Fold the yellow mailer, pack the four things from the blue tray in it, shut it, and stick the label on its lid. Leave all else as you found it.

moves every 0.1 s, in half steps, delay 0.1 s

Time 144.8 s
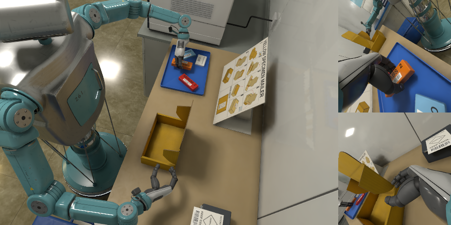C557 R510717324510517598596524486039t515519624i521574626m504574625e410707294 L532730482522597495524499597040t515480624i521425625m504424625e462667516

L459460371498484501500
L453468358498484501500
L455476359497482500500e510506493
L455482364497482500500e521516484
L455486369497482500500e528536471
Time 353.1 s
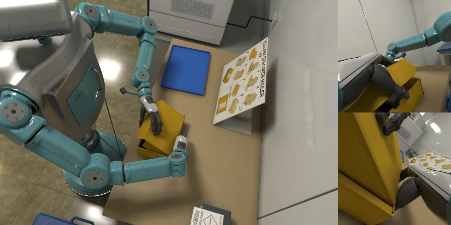C557 R525738356500598521534480592088t515495625i521598625m504599625e451690312 L491716368494575434437549561087t516501626i521400626m504398626e484681486

L509508488510504490500t498486501
L509508488510504490500t498489500i500508501m500502499
L507508490512504486500t498496500i500503500m500498500
L506504488514504479500t497501500i500501500m500496500e525474474
L505502486519502478500t497504499i500501500m500496500e530470467
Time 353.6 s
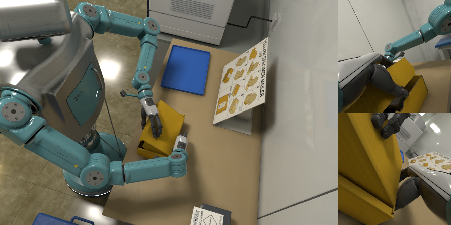C557 R525738356500598521534480592088t515496624i521599625m504599625e451690312 L493716366502579438446553565078t517497626i521403627m504403626e486680483

L505500486521496484500t498504499i500499500m500496500e530470463
L507500490522492489500t498502499e527474462
Rt501500500 L508502491520492490500t499501500i500499500e524476465
L510504493515494494500t499501500i500499500e517482470
Ri500499501 L511502494514496495500m500499500e514486475
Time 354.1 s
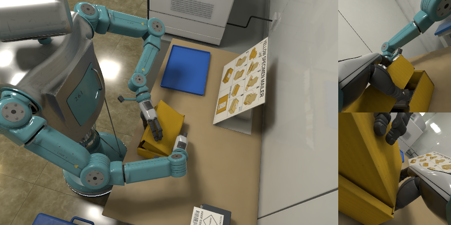C557 R525738356500598521534480592088t515496624i521599625m504599625e451690312 L495717364516586452450549572090t515505625i521400626m504398626e493674475

Rt501499500 L511502494514496495500t500497501i500501500e512488476
L510502493512494496500t499492502i500504501m500501500e511490474
L508502494508496497500t499487502i500507501m500503500e507492482
L503502498t499485502i500507502m500504500
Rt502501500i501499500 Li500507501
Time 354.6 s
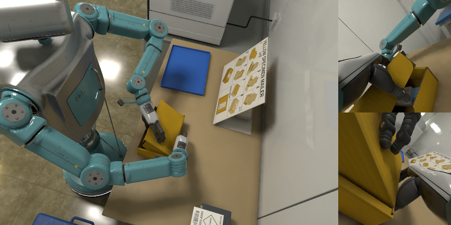C557 R525738356500598521534480592089t515494624i521599626m504599625e451690312 L498717363521590462449543574089t516504625i521401626m504398626e496671469

Lt500494500i499506501m500501500
Ri501499499 Lt500501500i499504501m500499500
Ri500500499 Lt500503499i500501500m500498500
L498506497508500501500t499503500i500499500m500497500
L497508492517498500500t499502500
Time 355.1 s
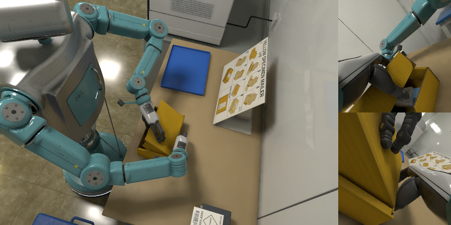C557 R525738356500598521534480592087t516496624i522597625m504599625e451690312 L498717363522590462449544574085t516502626i521402627m504400626e496671469

Rt500499500i500502500 L496510488522498499500t498499500
L495510486522500499500t498494501i501503501m500501500
L494510489523502500500t498486502i501508502m500503500
Rt500501500 L494512492527502502500t498480502i502514503m500506500
L496514491527504502500t498484501i502513502m500504500e510466453
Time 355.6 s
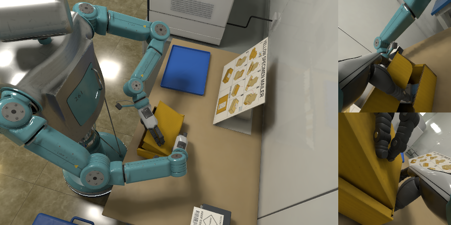C557 R525738357500598521534480592090t515494624i521599625m504599625e451690312 L497719361524594477448532579090t517505625i519399626m504399626e499667460

Ri500499500 L496512491527504502500t497494500i502505501m500501500
L495512494522504503500t496504499i502500500m500497500
Lt498502500i502501500
L499510498508502504500t497502500i502500500m500497500
L500510500t496500500i502499500
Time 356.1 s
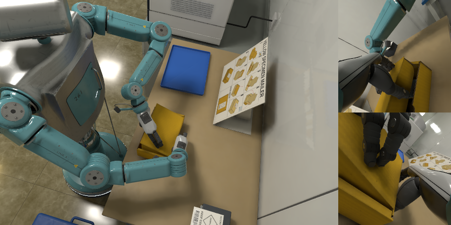C557 R525738356500598521534480592088t515495624i521598625m504599625e451690313 L496720360523597493449518584085t519502625i519403626m504400626e500661451

Lt496500500i502498500m500498500
Rt500501501 Lt496500500
Ri500501501
Li503499500
hold
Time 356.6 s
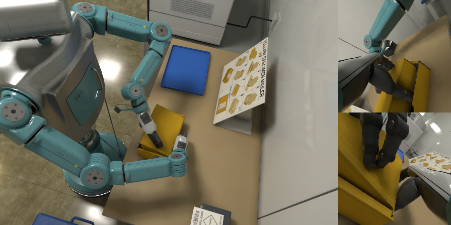C557 R525738356500598521534480592089t515495624i521599625m504599625e451690313 L496721360522597493449517584091t520506625i518401626m504398626e500661451

Lt495496500i503500500
Rt501500500i501498500 L500506497502500503500t495495500i502501500
L496506495504492505500
L492504493503482508500t495496500i502500500
Rt502500500i501500499 L491504492502478509500t497498500i502499500
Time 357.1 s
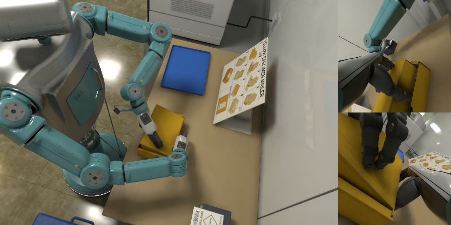C557 R525738357500598521534480592088t514495625i521598626m504599625e451690313 L495721360520598495443516581091t517506624i519401626m504398626e500662448

L491504492502478509500
L490502490502478509500t499498501
L488502491500478507500e494506469
Ri500501500 L488504491500478507500t499502500i501499500m500502499
L490506493499478508500t500503500i501499500m500501500
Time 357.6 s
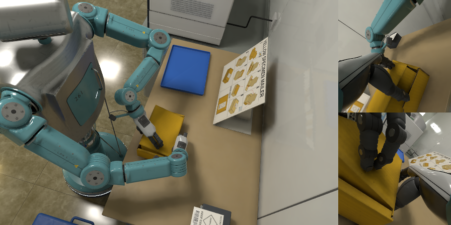C557 R525738357500598521534480592088t516495625i522598625m504599625e451690313 L493721358515599499427512567091t515505625i520400625m504399626e498665441

L491508494498484507500
Rt501500499 L495506496498492504500i501499500m500499500
Li502500500
R500500500t500500499
hold
